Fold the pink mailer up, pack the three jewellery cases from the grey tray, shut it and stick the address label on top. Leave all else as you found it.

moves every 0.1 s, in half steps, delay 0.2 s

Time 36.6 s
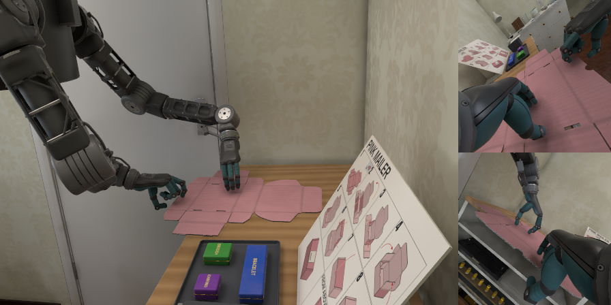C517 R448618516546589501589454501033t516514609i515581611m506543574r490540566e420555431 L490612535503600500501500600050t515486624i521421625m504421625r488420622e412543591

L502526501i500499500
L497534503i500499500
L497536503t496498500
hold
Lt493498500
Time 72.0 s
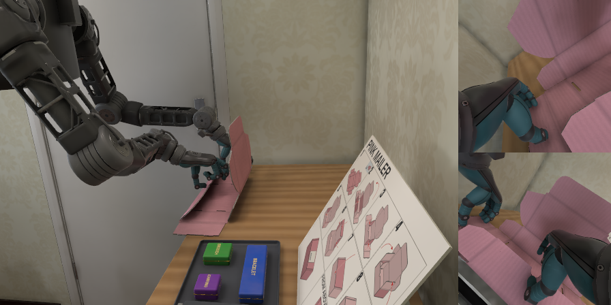C517 R480608522532595501595468501032t514515607i515580610m506544574r490540566e429551432 L496613569498600501401498514052t518492624i521428623m504422623r488418622e386550592

Rt501498503
hold
Rt501497504
hold
Rt501497504
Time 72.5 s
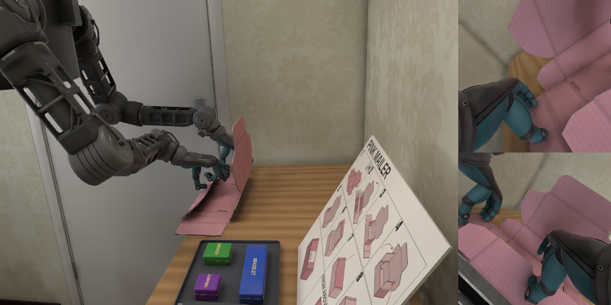C517 R480608522531595501595469501032t514515607i515580610m506544574r490540566e429551432 L496613569498600501401498514052t517493624i521428623m504423623r488418622e386551592

Rt502497504
hold
Rt502496504
R492512491t502496504
R471492497
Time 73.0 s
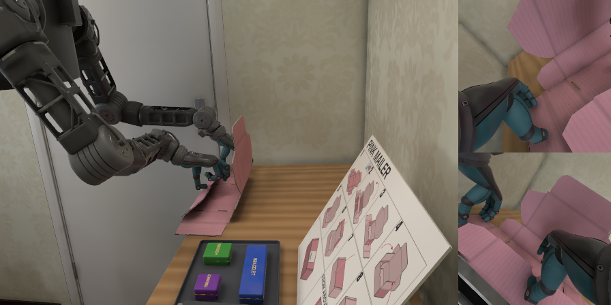C517 R480608522531595501595469501032t515515609i515580610m506544574r490540566e429551432 L496613569498600501401498514052t517493624i521428623m504423623r488418622e386551592

R442474504
R417470509500500497500e479510503
R407476506e476510501
R426462480499496504500t499502498
R453442453500492513500t499503497
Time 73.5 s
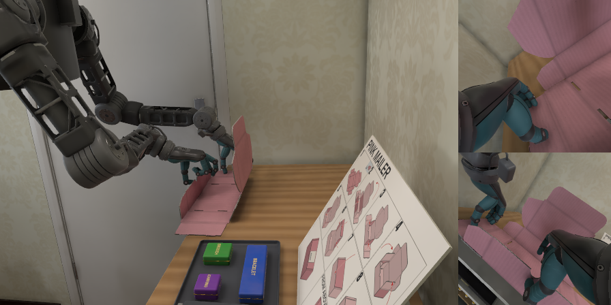C517 R467602524533595501595467501036t517511613i515580610m506544574r490540566e425553432 L496613569498600501401498514052t517493624i521428623m504423623r488418622e386551592

R474438440499492517500
R481448448499494514500
R484462463497494510500
R490476474499496507500e509492476
R491488485499498504500
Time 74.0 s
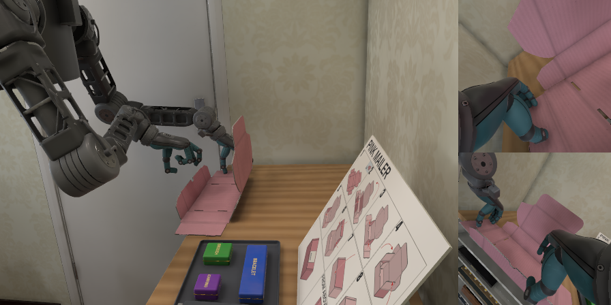C517 R459589513522597502597478507033t516514610i515580610m506544574r490540566e425551418 L496613569498600501401498514052t517493624i521428623m504423623r488418622e386550592

R495496491
hold
hold
hold
R515498479499484504500 L477516497500500503500
R532494461498468506500 L474482497498500499500
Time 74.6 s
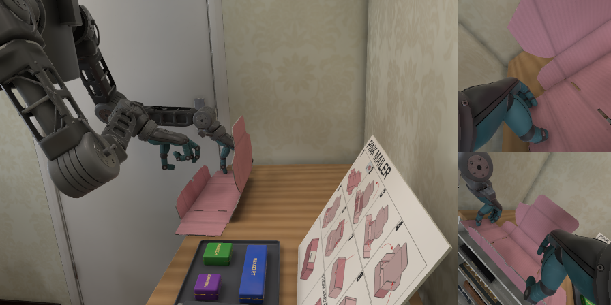C517 R458587511521598502597479508033t516514610i515580610m506544574r490540566e426551417 L496613569498600501401498514052t517493624i521428623m504423623r488418622e386550592

R545490449498460506500 L481450495494502492500m500500501r500501500
R547488456499460504500e534442411 L495420503487502487500
R548490457498460506500 L498412512484502484500
R544492456498462506500 L497420510483504486500
R527496470499474504500 L498450506489504491500
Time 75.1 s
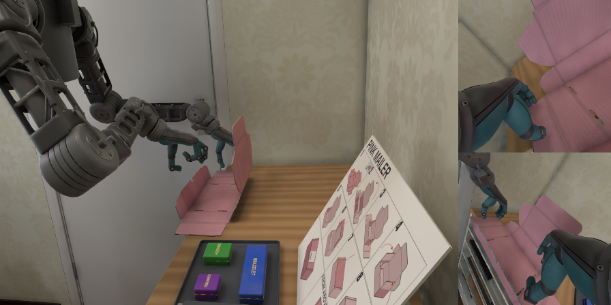C517 R467585502515599505592484535033t516514610i515580610m506544574r490540566e434539397 L493602569504600495401505515053t516487624i521419625m504419625r488418622e379547597

L500480503
R500502500
R500502500
hold
hold
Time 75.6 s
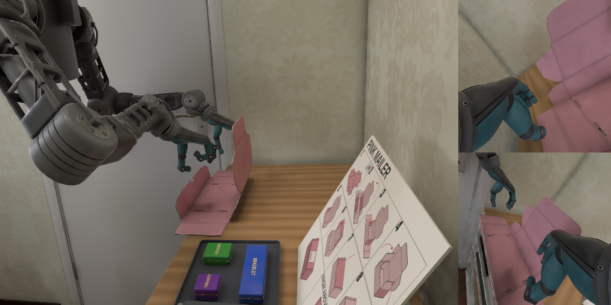C517 R472584497512599506586487549033t516514610i515580610m506544574r490540566e436534391 L493593569509599488402511516053t516487624i521419625m504419625r488418622e377545600

R502502501
R503502503 L500504500
R503500503
hold
hold
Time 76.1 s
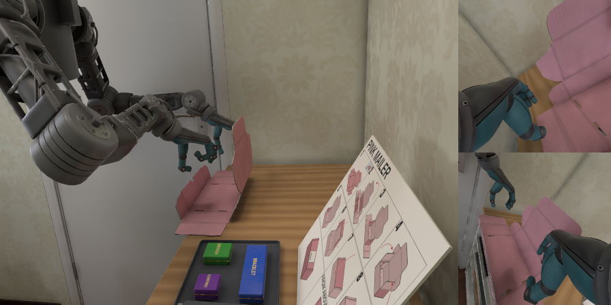C517 R472584498512599507586487548033t516514610i515580610m506544574r490540566e436534391 L493593570509599488402511516053t516487624i521419625m504419625r488418622e377545600

hold
B494502494
B482505483
L496502502 B469509472
B464510468
B471507475
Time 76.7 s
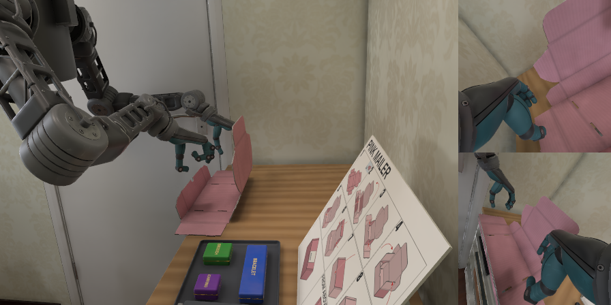C517 R466584495512599506588487545033t516514610i515580610m506544574r490540566e426534390 L490593566509599488403511520053t516487624i521419625m504419625r488418622e375545601

R503500500
hold
hold
hold
hold
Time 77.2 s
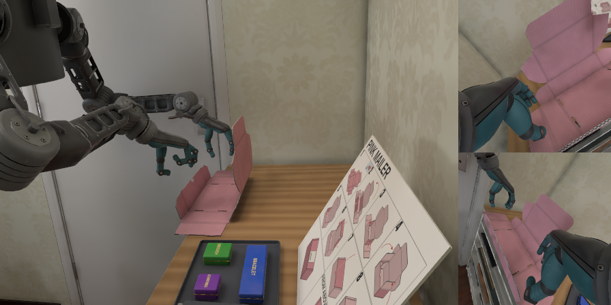C517 R459584492512599506590486541033t516514610i515580610m506544574r490540566e413534389 L485593562508599488404511524053t516487624i521419625m504419625r488418622e372545603

hold
hold
Rt500499502i500501503m500500502
Rt501494508i501508510m499502515r500499508 L500500500
Rt501486513i502518514m498516537r499505532
Rt500479512i504518511m498548547r497536553
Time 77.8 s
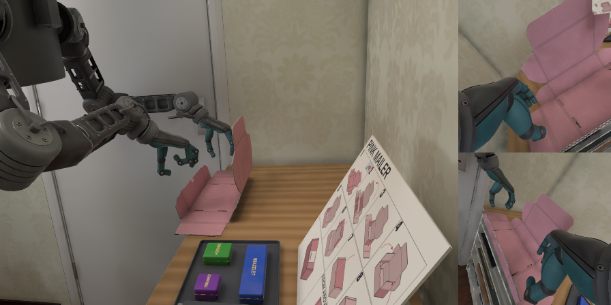C517 R459584492512599505590487541036t516512612i515583614m506543578r490540568e414534389 L485594562508599488404511524053t516487624i521419625m504419625r488418622e372545603

Rt498482506i505513504m499558534r498564545
Rt501489501m500540514r499561523
Rt499495499i502504499m500521501r499531503
Rm500509499r500512498
hold
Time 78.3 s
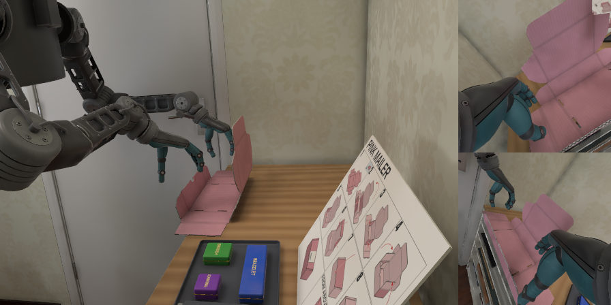C517 R459584492512599505590487541096t516489624i520603625m504599626r488602622e414534389 L485594562508599488404511524053t516487624i521419625m504419625r488418622e372545603

Rt500502501i500499501m500501500r500502499 Lt499501500
R505502504498494499500 L510500503499498502500
R512504510494488498500i500496501m500497500r500497500 L523500506497494500500m500499500
R520506514490482497500t500506501i500495501m500498500r500497500 L535498508494492501500
R520508514490480497500t500502501i501501500 L536498509494492501500i500499500r500499500
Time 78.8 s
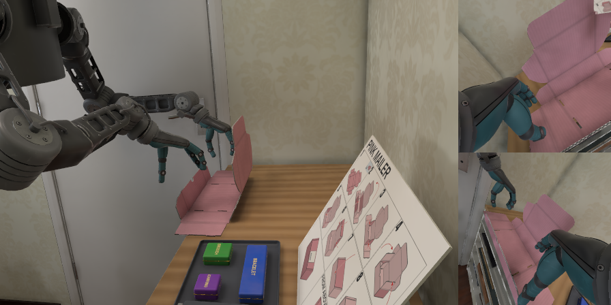C517 R460585493513599504588487546096t515490624i520600626m504603625r488604621e415534390 L488594563508599486403511522054t515488624i521419625m504419625r488418622e374546602

R518508512491480498500t500504500i501501499m500495500r500496500 L536498509494492501500
R520508514493480496500t500504500m500495500r500494500 L535498508494490501500t500501500m500499500
R519506515493480496500i500500499m500495500 L535498508496490502500i500499500
R517508514490480497500t500504500i500500499m500495500r500494500 L535500508496492502500r500499500
R517508514490482497500t500504500i500497498m500495500 L534504502494494501500
